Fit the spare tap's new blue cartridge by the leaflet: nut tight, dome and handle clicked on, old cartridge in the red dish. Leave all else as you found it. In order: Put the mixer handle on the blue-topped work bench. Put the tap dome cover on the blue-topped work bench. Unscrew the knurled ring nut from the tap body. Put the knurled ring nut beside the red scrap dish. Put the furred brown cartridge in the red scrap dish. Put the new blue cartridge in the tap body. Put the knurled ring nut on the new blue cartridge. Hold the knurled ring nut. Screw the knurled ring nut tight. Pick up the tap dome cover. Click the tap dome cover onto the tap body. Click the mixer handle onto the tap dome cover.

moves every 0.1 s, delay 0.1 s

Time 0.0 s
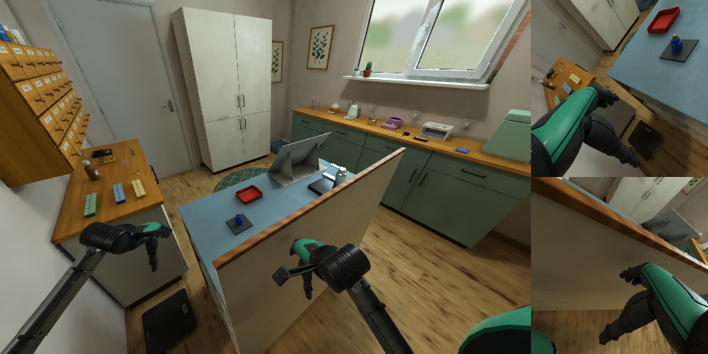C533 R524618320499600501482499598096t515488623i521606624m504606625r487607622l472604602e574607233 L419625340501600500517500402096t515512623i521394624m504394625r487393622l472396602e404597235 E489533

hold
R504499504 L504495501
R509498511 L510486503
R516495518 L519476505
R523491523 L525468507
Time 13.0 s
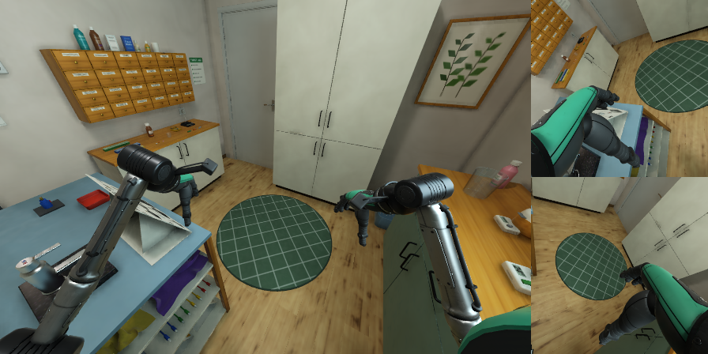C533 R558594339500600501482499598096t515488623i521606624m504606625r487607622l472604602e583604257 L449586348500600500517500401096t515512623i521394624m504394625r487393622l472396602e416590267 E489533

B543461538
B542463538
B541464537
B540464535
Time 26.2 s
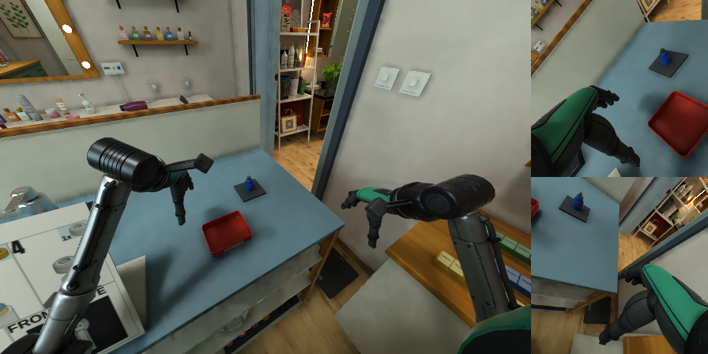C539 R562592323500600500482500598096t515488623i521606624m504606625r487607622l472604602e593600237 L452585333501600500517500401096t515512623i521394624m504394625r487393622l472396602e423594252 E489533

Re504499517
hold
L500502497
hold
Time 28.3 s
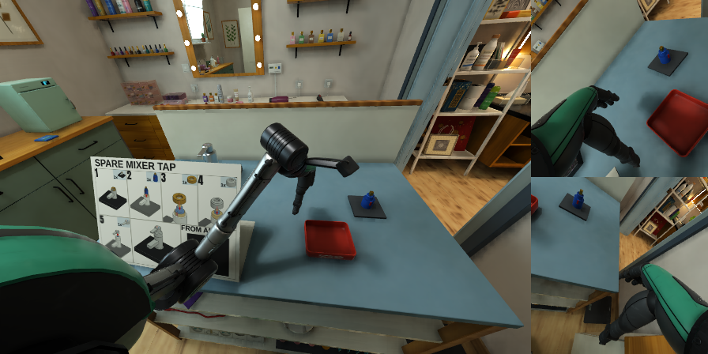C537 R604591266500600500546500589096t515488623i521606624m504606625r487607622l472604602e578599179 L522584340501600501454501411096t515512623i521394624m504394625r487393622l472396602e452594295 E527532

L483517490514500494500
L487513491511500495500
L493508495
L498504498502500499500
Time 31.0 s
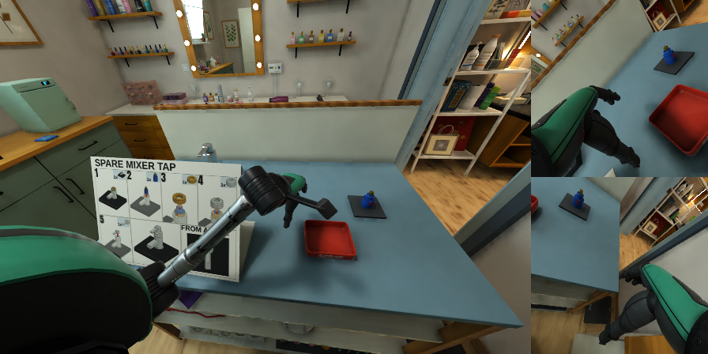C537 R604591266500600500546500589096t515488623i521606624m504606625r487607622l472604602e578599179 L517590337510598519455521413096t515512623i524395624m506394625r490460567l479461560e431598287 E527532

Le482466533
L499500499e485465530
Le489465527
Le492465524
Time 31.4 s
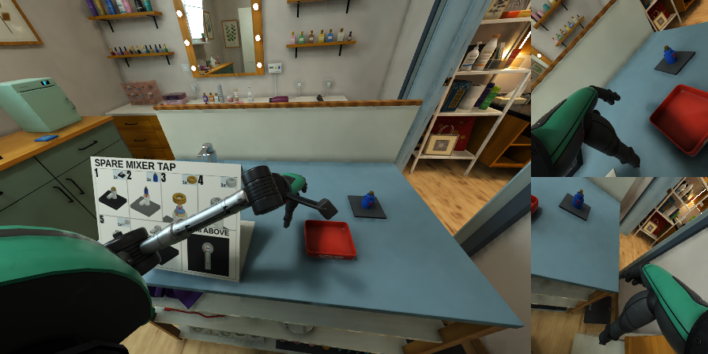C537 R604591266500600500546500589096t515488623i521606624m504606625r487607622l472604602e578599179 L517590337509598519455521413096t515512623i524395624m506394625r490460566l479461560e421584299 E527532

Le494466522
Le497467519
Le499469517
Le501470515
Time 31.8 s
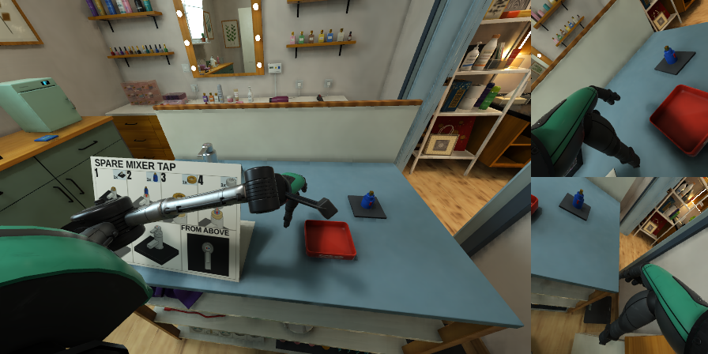C537 R604591266500600500546500589096t515488623i521606624m504606625r487607622l472604602e578599179 L517590337509598519455521413096t515512623i524395624m506394625r490460566l479461560e415568307 E527532

Le503472513
Le504472512
Le505473511
Le507475510
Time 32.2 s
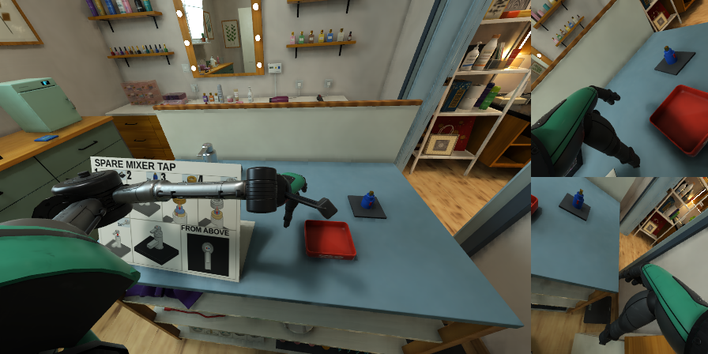C537 R604591266500600500546500589096t515488623i521606624m504606625r487607622l472604602e578599179 L517590337509598519455521413096t515512623i524395624m506394625r490460566l479461560e413554312 E527532

Le508475509
L500500498e509477508
L500500498500500499500e510476507
Le510475507
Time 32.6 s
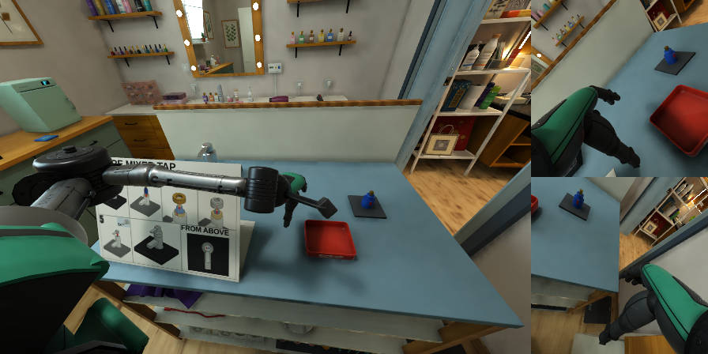C537 R604591266500600500546500589096t515488623i521606624m504606625r487607622l472604602e578599179 L516590337509598519455521413096t515512623i524395624m506394625r490460566l479461560e412543314 E527532

hold
hold
hold
hold
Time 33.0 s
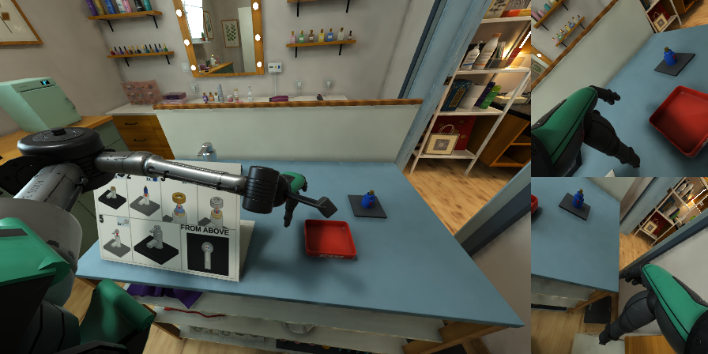C537 R604590266500600500546500589096t515488623i521606624m504606625r487607622l472604602e578599179 L516589337510598519455521413096t515512623i524395624m506394625r490460566l479461560e413536314 E527532

L499488500499493500500t500496501i500507501m500504500
L497476503498485500500t500491501i500512501m500509500
L493468512496480499500t500489501i500514500m500512500e521487509
L488467522496477499500t500487500i500511500m500512500e518485507
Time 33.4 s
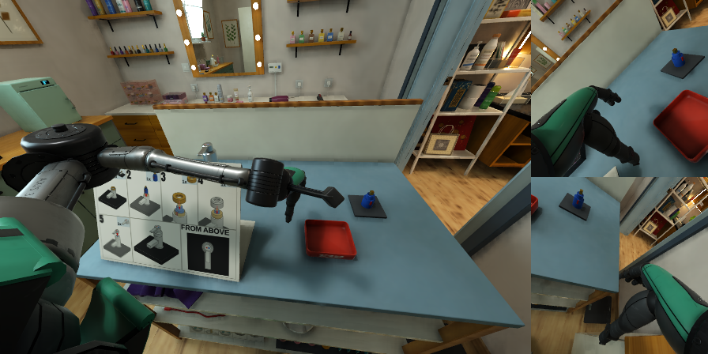C537 R604590266500600500546500589096t515488623i521606624m504606625r487607622l472604602e578599179 L516583338508598518468519407088t515506624i524405626m506400625r490460566l479461560e416533316 E527532

L481474534497479500500t500489500i500505500m500512500e510490504
L476484541497484500500t500495500i500504500m500505500e504495501
L473492546497487500500t500498500i500501500m501500500
L473493547498488499500t500493500i500504500m500502500r500500499l500500499
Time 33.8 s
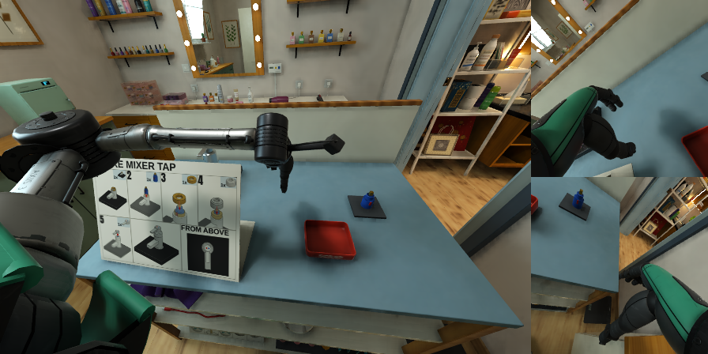C537 R604591266500600500546500589096t515488623i521606624m504606625r487607622l472604602e578599179 L509574352504599515492515401066t515494624i524413625m506412625r490460566l479461560e416530316 E527532

L472494546499488499500t500498500i500501500r500500499l500499500
L470494544499487500500t500495500i500503500m500504500l500500499
L467494542498486500500t500502500i500499500m500501500r500500501l500500501
L465494540498485500500e514498507
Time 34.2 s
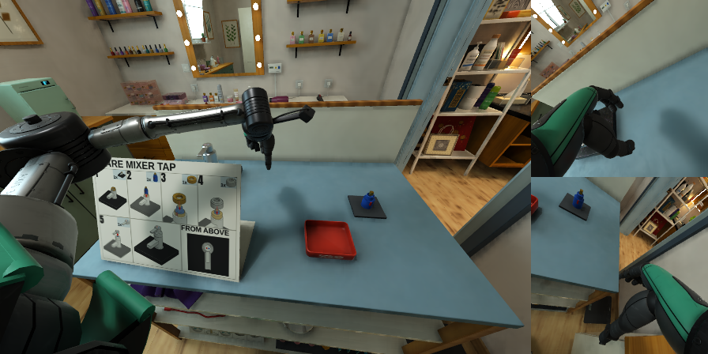C537 R604591266500600500546500589096t515488623i521606624m504606625r487607622l472604602e578599179 L497571372502599512511512401060t515491624i524415625m506414625r490460566l479461559e412530314 E527532

L462493537498484499500e514497507
L459493535498483499500e516498508
L456494531498482500500e516499508
L455493529498482500500
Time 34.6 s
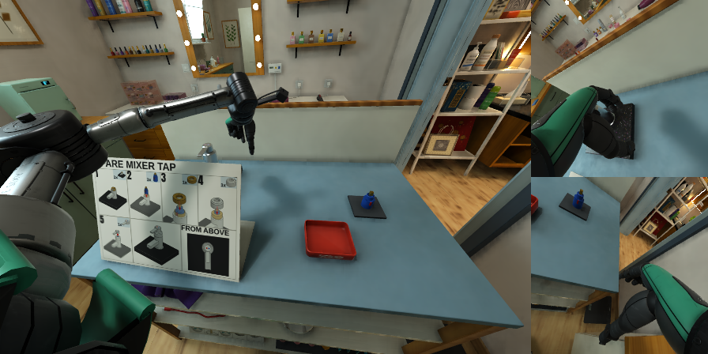C537 R604591266500600500546500589096t515488623i521606624m504606625r487607622l472604602e578599179 L479568391501600508537507407062t515492624i524414625m506415625r490460567l479461560e412529313 E527532

L453494526498481500500
L451495523497481499500
L451495522497481499500
L451495521497481500500
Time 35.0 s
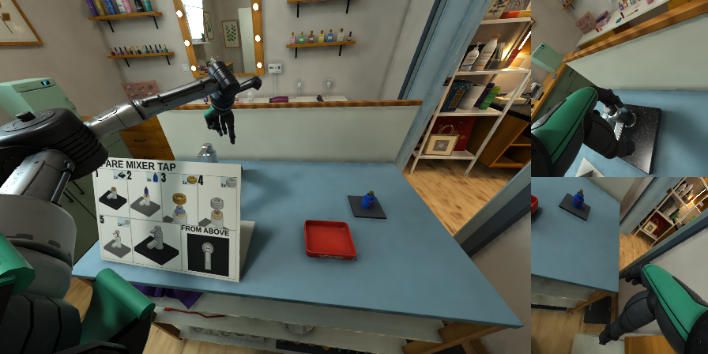C537 R604591266500600500546500589096t515488623i521606624m504606625r487607622l472604602e578599179 L462566402500600504558503419062t515492624i524414625m506415625r490460567l479461560e412529314 E527532

L454498519497482500500e535496516
L460503516498484500500e537496515
L475510509500490500500
L490515501500496501500
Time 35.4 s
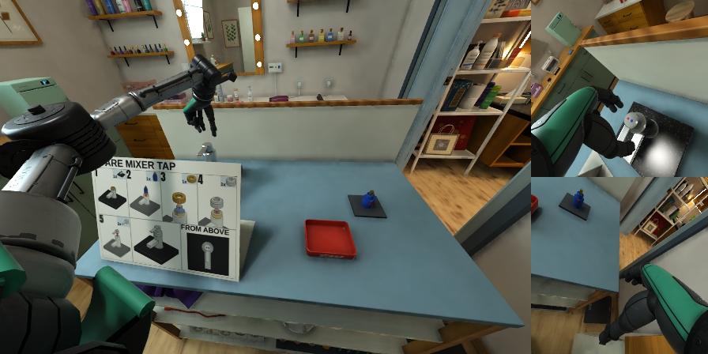C537 R604591266500600500546500589096t515488623i521606624m504606625r487607622l472604602e578599179 L443564411500600499577499436062t515492624i524414625m506415625r490460567l479461560e417527316 E527532

L497513497500499501500
hold
L500501497
hold
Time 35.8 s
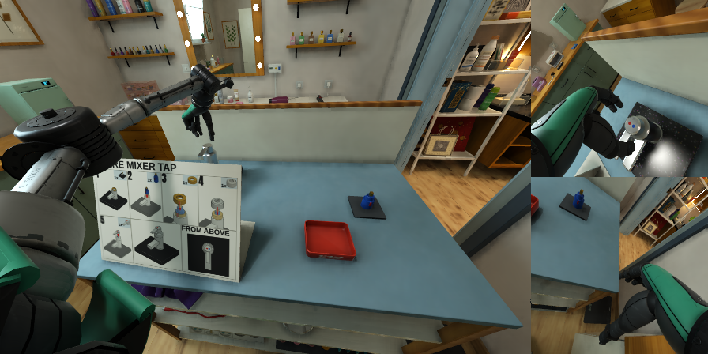C537 R604591266500600500546500589096t515488623i521606624m504606625r487607622l472604602e578599179 L440569413500600499580499439062t515492624i524414625m506415625r490460567l479461560e417529316 E527532

hold
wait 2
L500500497
hold
hold
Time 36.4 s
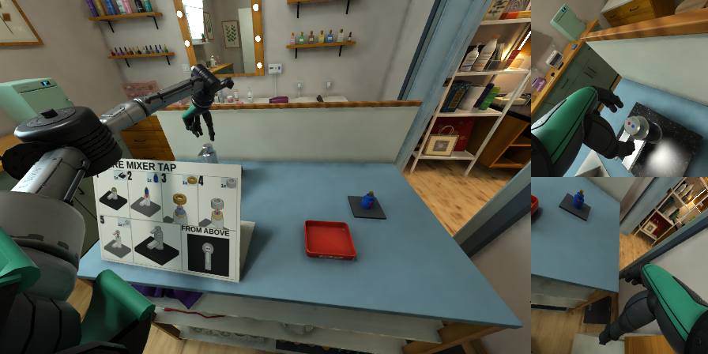C537 R604591266500600500546500589096t515488623i521606624m504606625r487607622l472604602e578599179 L441569413500600499579500439062t515492624i524414625m506415625r490460567l479461560e418529316 E527532

hold
L495508499t500495500i500505500m500505500
L493515501
L494523500t500495500i500505500m500505500
L496525499t500496500i500505500m500505500
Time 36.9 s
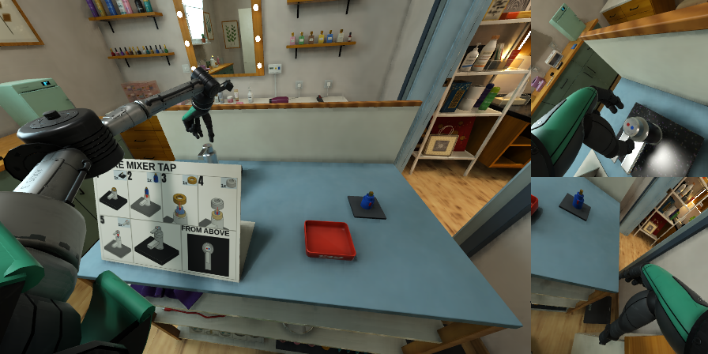C537 R604591266500600500546500589096t515488623i521606624m504606625r487607622l472604602e578599179 L439573414500600499579500439054t515488624i524419625m506419625r490460567l479461560e418531317 E527532

L497522498t500496500i500505500m500505500
L498515497t500496500i500505500m500505500
L499509496t500501500i500505500m500505500
Li500505500m500505500
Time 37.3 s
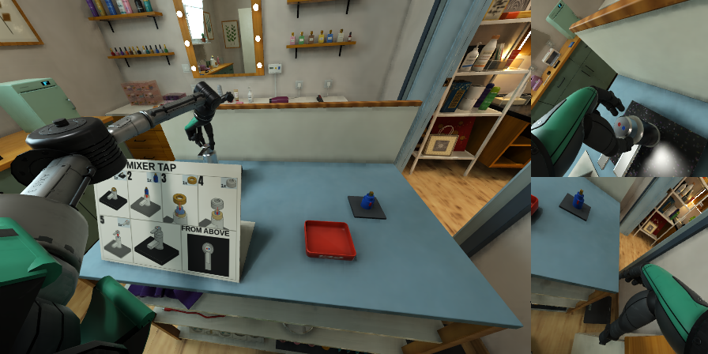C537 R604591266500600500546500589096t515488623i521606624m504606625r487607622l472604602e578599179 L438581414500600499580499439046t515485624i524424625m506424625r490460567l479461560e417533316 E527532

Li500505500m500505500
L500501497i500505500m500505500
Li500505500m500505500
Li500505500m500505500
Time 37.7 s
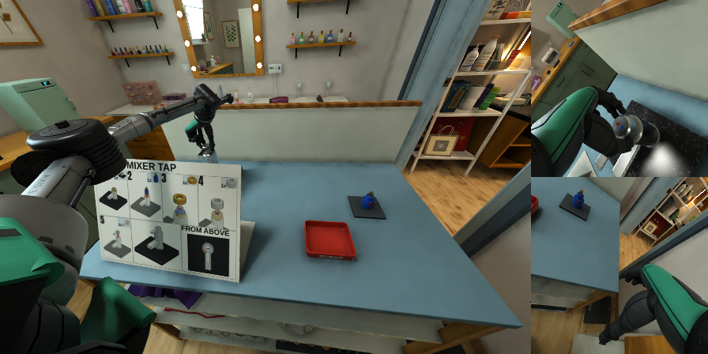C537 R604591266500600500546500589096t515488623i521606624m504606625r487607622l472604602e578599179 L438582414500600499580500440041t515487624i524430625m506431625r490460567l479461560e417533316 E527532

L500501496i500505500m500505500
Li500505500m500505500
Li500505500m500501500
Lt500490499i499504499m500504498r500500499l500500499
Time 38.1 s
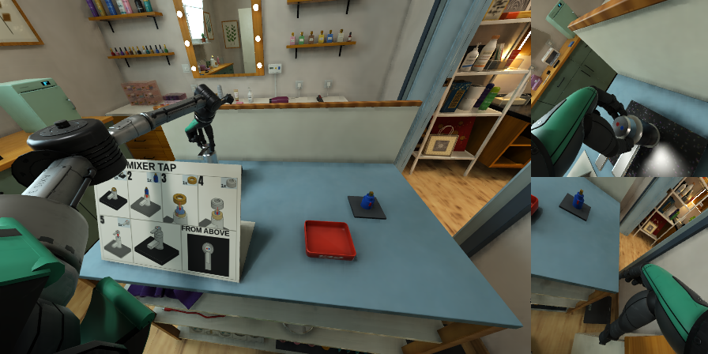C537 R604591266500600500546500589096t515488623i521606624m504606625r487607622l472604602e578599179 L438582414500600499580500439035t515487624i524437626m506436626r490460567l479461560e417534316 E527532

Lt501473495i498511496m500511495r500500497l500500497
L501500496t503460488i497518492m499518491l501500497
L500496496t504457485i497520491m499519490r500500497
L500491496t505457485i496521492m499521490r500500497l501499497
L501487495r500500497
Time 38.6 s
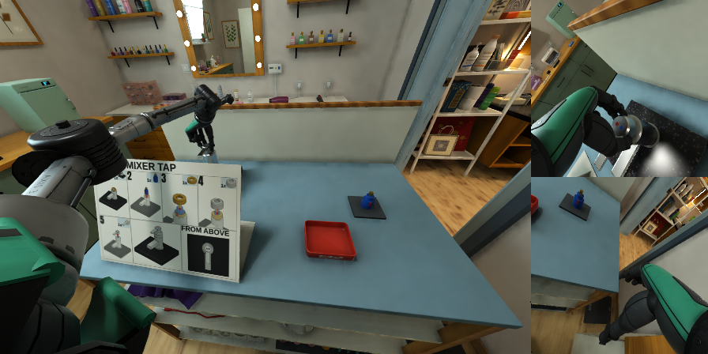C537 R604591266500600500546500589096t515488623i521606624m504606625r487607622l472604602e578599179 L438582414500600499580500440029t515482624i524438625m506437625r490460564l479461557e417533316 E527532

L501487496r500500497l500500498
L501491496i497523491r500500497l500500498
hold
Lt503458485r500499497l500499498
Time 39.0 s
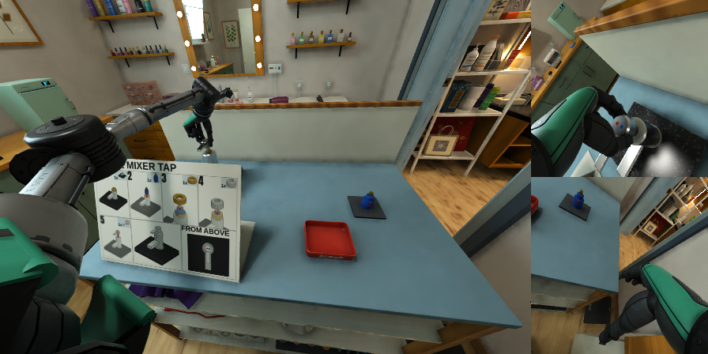C537 R604591266500600500546500589096t515488623i521606624m504606625r487607622l472604602e578599179 L438577414500600499580500440030t516482624i523437626m507437625r490460560l479460554e418532317 E527532

hold
hold
Lr500499499l500499499
L506500494500502500500t502463489i498519493m498518492
L516501490500505500500t501468491i499516494m498516493r499499499l500499499
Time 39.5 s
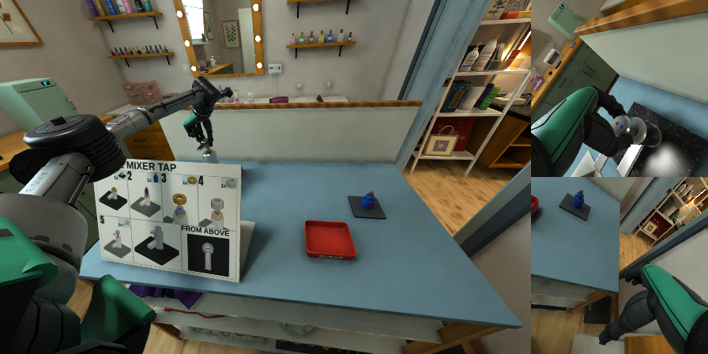C537 R604591266500600500546500589096t515488623i521606624m504606625r487607622l472604602e578599179 L438577414500600499580500440030t516482624i522437626m507437625r490459557l478459552e418532316 E527532

L529501486500508500500t500471492i499515494m499514494r499499499
L541501482500511500500t500473493e523500510
L548501479500512500500t500475494i498513495r500499499e524498509
L550501478500513500500t500476495i498512496m500513495
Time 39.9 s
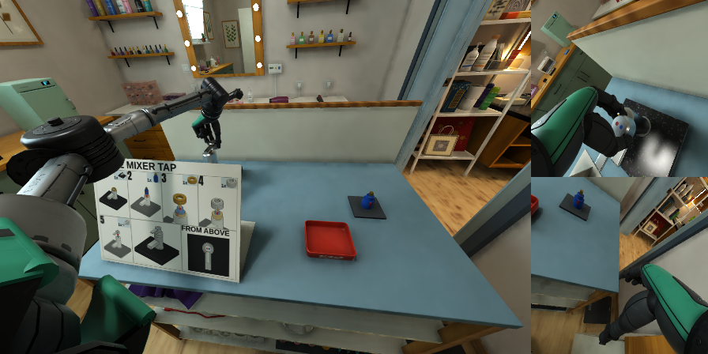C537 R604591266500600500546500589096t515488623i521606624m504606625r487607622l472604602e578599179 L450577410500600499573500431030t515482624i524438625m506437626r490458556l478458551e417532316 E527532

L551501477500514499500t501476495r500499500
L549503476500514499500t501477495m500512495
L548501473500513500500i498511497
L546502469500513500500e526500510
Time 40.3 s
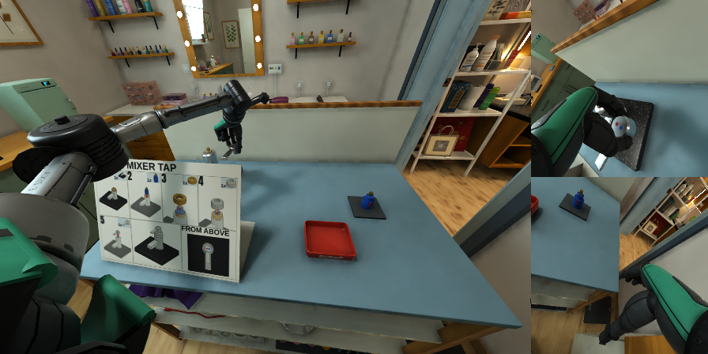C537 R604591266500600500546500589096t515488623i521606624m504606625r487607622l472604602e578599179 L474578399500600500556500417030t515483624i524438625m506437626r490457556l478458551e420532318 E527532

L543502465500512500500e523498508
L538501461500512500500t501478496
L534500456499512499500
L529502452499510499500i498510496
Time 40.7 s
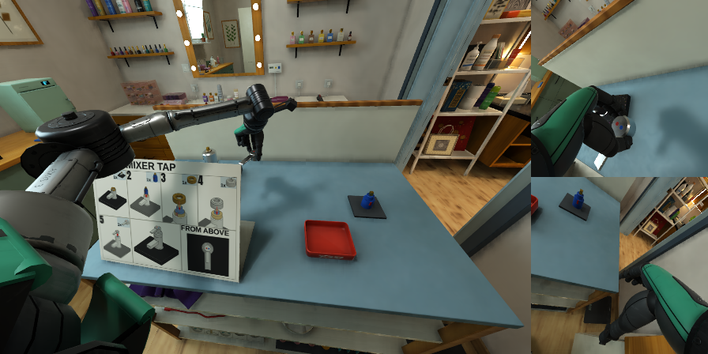C537 R604591266500600500546500589096t515488623i521606624m504606625r487607622l472604602e578599179 L490578386499600501542501409030t515483624i524438626m506437626r490457556l478458551e421531318 E527532

L525502450499509500500
L521503448499509500500e514500505
L517502447499508500500
L515501446500508500500
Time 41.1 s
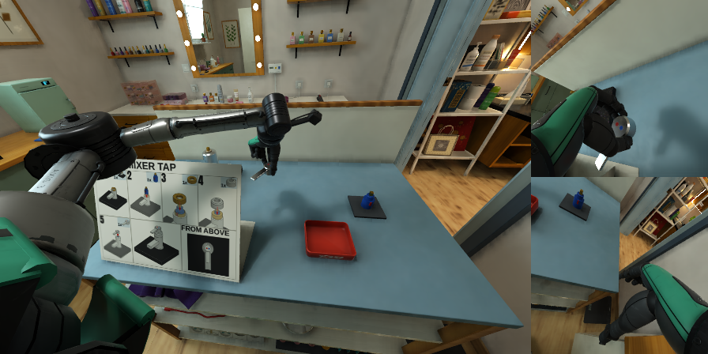C537 R604591266500600500546500589096t515488623i521606624m504606625r487607622l472604602e578599179 L502579366500600501528501404030t514484624i524438625m506437626r490457556l478458551e422531318 E527532

L515503446499508500500
L514505446499508500500t502477495
L513512451499508500500e519503506
L512524459499509500500
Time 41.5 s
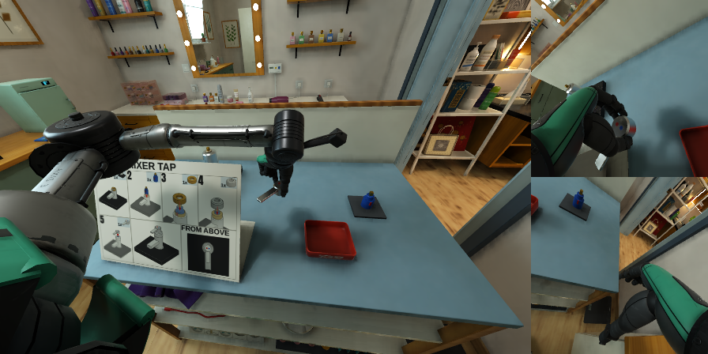C537 R604591266500600500546500589096t515488623i521606624m504606625r487607622l472604602e578599179 L508580343500600501516501401030t515483624i524438625m506437626r490457556l478458551e424531319 E527532

R499501498 L508535471499509500500
L503543484499509500500
L500546494500508500500
L499547498500507500500e505518501
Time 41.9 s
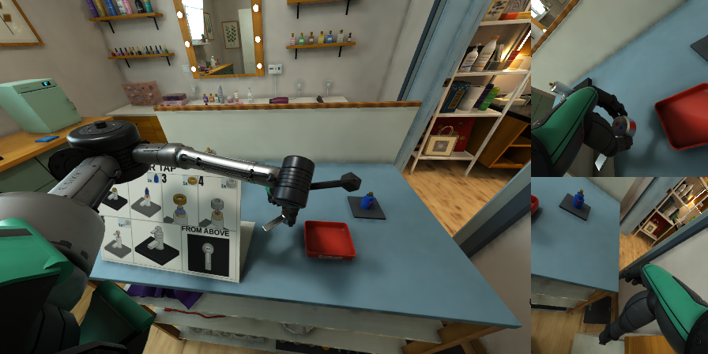C537 R604591266500600500546500589096t515488623i521606624m504606625r487607622l472604602e578599179 L512594331500600500503500400030t515483624i524438625m506437626r490457556l478458551e427537320 E527532

L499543499500507500500e505515501
L499538499500506500500t503478496i498510497e505514501
L498529499500504500500
L499518499500503500500
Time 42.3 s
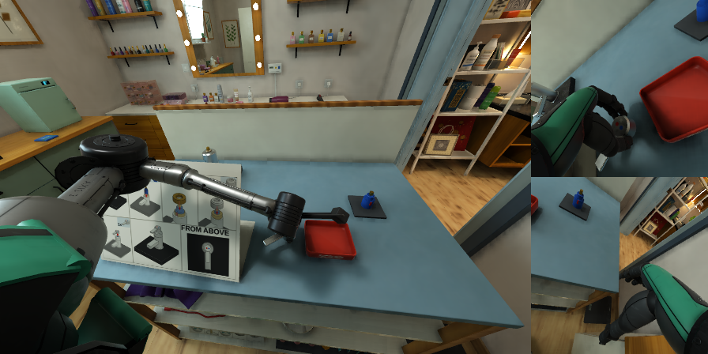C537 R604591266500600500546500589096t515488623i521606624m504606625r487607622l472604602e578599179 L512613330500600500492500400030t516483624i524438625m506437626r490457556l478458551e426544319 E527532

L499511499
L499508498
L499507498
hold
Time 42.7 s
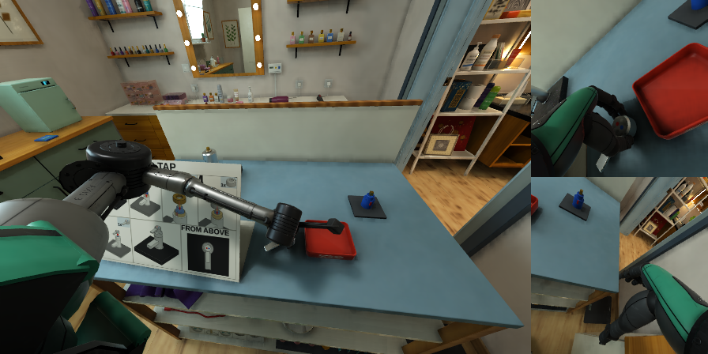C537 R604591266500600500546500589096t515488623i521606624m504606625r487607622l472604602e578599179 L512617331500600500490500400030t517483624i524438625m506437626r490457556l478458551e426545319 E527532

hold
Lt500478496m499511496
hold
Lt500489498i499505498m500505498
Lt501500500i501500500m501500500
L499500498t500501500i500499500m501499500
Lt500501500i500498500m500499500
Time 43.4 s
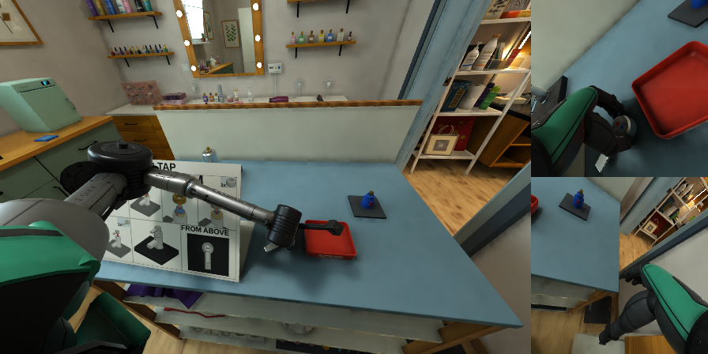C537 R604591266500600500546500589096t515488623i521606624m504606625r487607622l472604602e578599179 L512618331500600500490500400032t517484624i525437625m506437626r490457556l478458551e426545319 E527532

Lt500501500i499498500m500498500
L499501499t500502500i500497500m500497500
Lt499507500i500488500m500487500r500502503l501502502
Lt499510500i500482500m500482500r500503504l500501503
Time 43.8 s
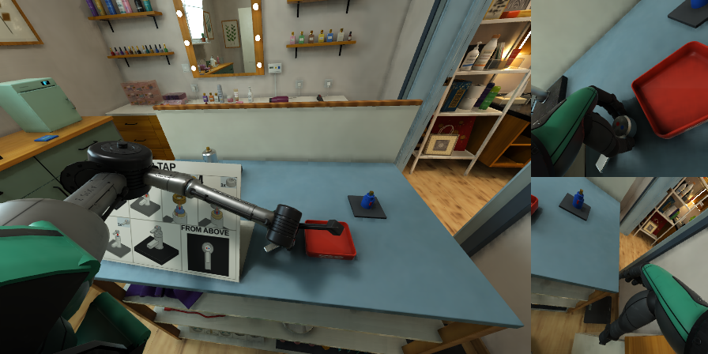C537 R604591266500600500546500589096t515488623i521606624m504606625r487607622l472604602e578599179 L512618331500600500490500400037t517487625i524435626m507434626r490457556l478458551e426545319 E527532

Lt499513500i499480500m500480500r500502506l501502506
Lt499513500i499483500m500483500l500501504
Lt499508500
Lt500501500r500500502l500500502
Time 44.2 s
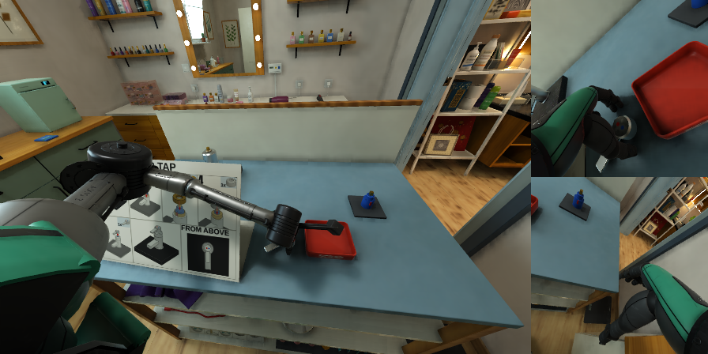C537 R604591266500600500546500589096t515488623i521606624m504606625r487607622l472604602e578599179 L512618331500600500490500400078t515503625i524410626m507409626r490460562l478460556e426545319 E527532

Lt500497500r500500502
Lt500496500r500500502
Lr500500502l501500501
hold
L499500498l500500501
hold
